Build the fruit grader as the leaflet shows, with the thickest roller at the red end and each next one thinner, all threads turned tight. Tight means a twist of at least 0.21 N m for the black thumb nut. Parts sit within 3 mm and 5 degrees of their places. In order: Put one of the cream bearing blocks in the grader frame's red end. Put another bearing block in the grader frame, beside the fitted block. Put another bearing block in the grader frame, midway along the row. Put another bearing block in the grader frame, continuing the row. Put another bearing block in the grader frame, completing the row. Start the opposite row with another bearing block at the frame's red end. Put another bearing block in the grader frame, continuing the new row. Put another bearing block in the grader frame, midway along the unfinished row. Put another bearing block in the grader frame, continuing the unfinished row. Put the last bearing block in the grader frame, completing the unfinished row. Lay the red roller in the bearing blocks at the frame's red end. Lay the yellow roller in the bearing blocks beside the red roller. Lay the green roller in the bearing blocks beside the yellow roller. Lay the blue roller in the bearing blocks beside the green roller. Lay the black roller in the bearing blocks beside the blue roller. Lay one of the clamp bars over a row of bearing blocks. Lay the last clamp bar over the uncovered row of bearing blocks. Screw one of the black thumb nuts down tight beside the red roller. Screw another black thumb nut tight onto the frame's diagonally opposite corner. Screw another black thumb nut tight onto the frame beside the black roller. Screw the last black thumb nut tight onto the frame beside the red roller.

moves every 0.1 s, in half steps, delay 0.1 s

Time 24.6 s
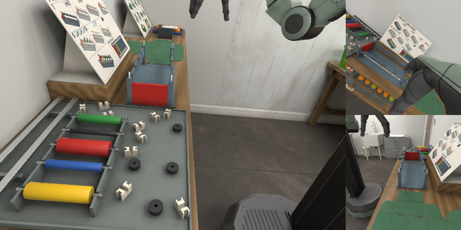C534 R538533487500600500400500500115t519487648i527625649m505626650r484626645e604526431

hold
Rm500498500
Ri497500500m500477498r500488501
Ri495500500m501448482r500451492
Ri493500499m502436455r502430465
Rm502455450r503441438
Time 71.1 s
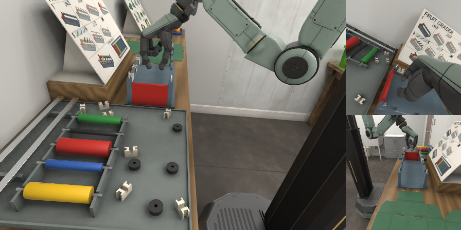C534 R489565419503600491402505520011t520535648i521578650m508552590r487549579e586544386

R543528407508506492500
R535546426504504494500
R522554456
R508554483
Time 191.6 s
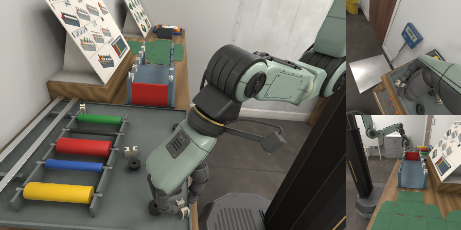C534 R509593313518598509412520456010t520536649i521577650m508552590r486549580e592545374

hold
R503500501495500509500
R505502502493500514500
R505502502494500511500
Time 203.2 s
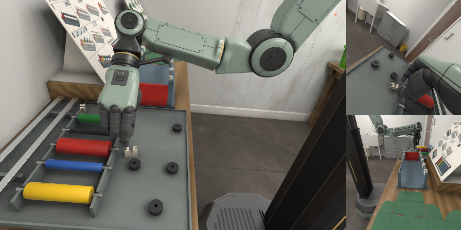C534 R476586352500600490492490401010t519535648i520577650m508553589r486549580e559537382

R507540497
R506528498499498503500
hold
R500502500500500500500
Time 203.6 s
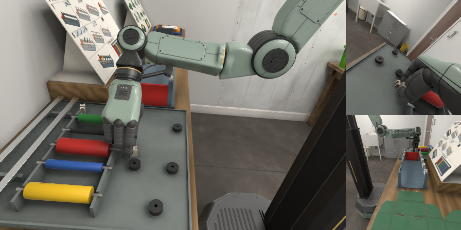C534 R478594351499599490492490401010t520535648i520577650m508553589r486549580e561538382

R500500500
Ri500498500
Rt500503500i501495500
Rt500504500i501494500
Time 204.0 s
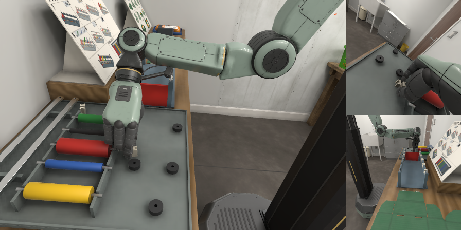C534 R478594351499599490492490401010t520535648i521576651m508553589r486549580e561538382

Rt500504500i501493500
Rt500504500i501494500
Rt500504500i501493500
Rt500503499i500495498
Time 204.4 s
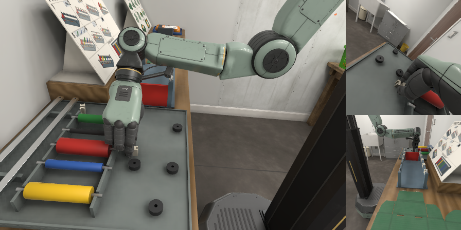C534 R478594351499599490492490401003t520539649i522570651m508553589r486549580e561538382

Rt501507497i501491496m500500497r500500497
Rt501513496i502488495m500500496r500500496
R500488500
R500468500t501508498i501493498m500500496r500500497
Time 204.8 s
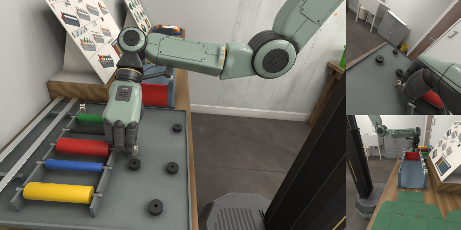C534 R478594351499599490492490401001t519540648i522567650m508553586r486549577e561538382

R502444510500506500500m500500496r500500497
R506424524500514500500m500500496r500500497
R511428552500520500500i501492497m500500496r500501497
R517446589499528498500t502509497i502490496m500500496r500501497
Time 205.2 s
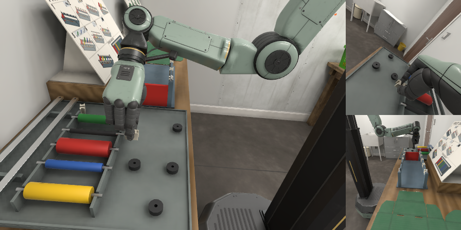C534 R478581355498599490485490402001t519540648i522568650m508553582r486549573e563539382

R520466611499534498500t502511497i502489496r500501497
R521482619499536498500m500500497r500501497
R522488621502540499500t502512497m500501497r500501497
R525488622502542499500r500501498
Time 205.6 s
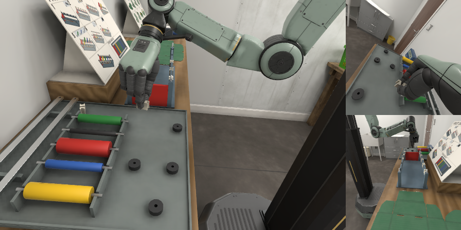C534 R483574379496599490461489409001t519540648i522567650m508553577r486550569e571541388

R524490620501544497500r500501499
R522490621501548497500
R523490623502548499500
R525488622504548498500
